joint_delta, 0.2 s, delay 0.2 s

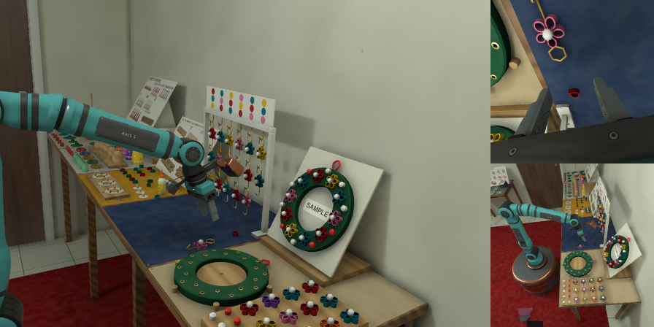R joints 6 -3 112 -5 51 -8, 680 -78 90, 32 -10 -94, -7 99 -13, 56. Base. Camera 91 -1139 601, 54 80 -26, 84 -54 6

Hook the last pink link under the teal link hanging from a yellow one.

R520542452500694461500 B500500500
